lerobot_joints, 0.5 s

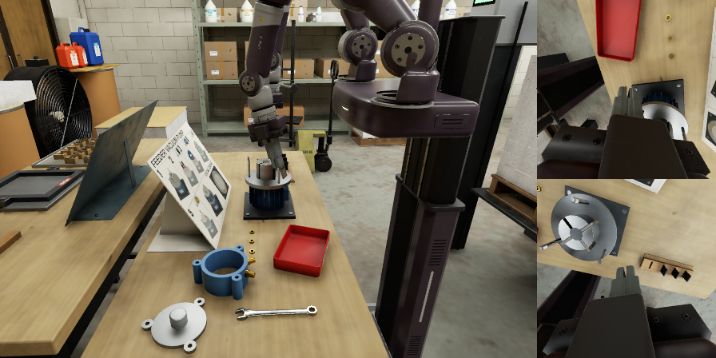R joints 2 16 36 117 -4 10 -26, 338 -204 253, 1 -1 -100, 46 -89 1, 3. L joints -26 42 16 108 1 31 90, 325 59 222, -27 12 -96, 87 -40 -29, 3. Torso joints 892. Base. Camera 373 892 534, -2 -92 -40, -100 3 -1
{"right_j1.pos": 2.5, "right_j2.pos": 16.2, "right_j3.pos": 36.3, "right_j4.pos": 116.7, "right_j5.pos": -3.7, "right_j6.pos": 10.3, "right_j7.pos": -26.0, "right_grip.pos": 3, "left_j1.pos": -25.8, "left_j2.pos": 41.9, "left_j3.pos": 15.8, "left_j4.pos": 107.8, "left_j5.pos": 0.6, "left_j6.pos": 31.5, "left_j7.pos": 90.3, "left_grip.pos": 3, "t1.pos": 891.8, "forward.pos": 0.0, "left.pos": 0.0, "turn_left.pos": 0.0}

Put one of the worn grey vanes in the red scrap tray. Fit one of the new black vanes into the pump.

{"right_j1.pos": -17.3, "right_j2.pos": 22.4, "right_j3.pos": 32.2, "right_j4.pos": 106.1, "right_j5.pos": -0.6, "right_j6.pos": 18.7, "right_j7.pos": -24.3, "right_grip.pos": 0, "left_j1.pos": -14.3, "left_j2.pos": 59.3, "left_j3.pos": 16.8, "left_j4.pos": 101.1, "left_j5.pos": 0.5, "left_j6.pos": 33.0, "left_j7.pos": 94.5, "left_grip.pos": 0, "t1.pos": 889.9, "forward.pos": 0.0, "left.pos": 0.1, "turn_left.pos": 0.0}
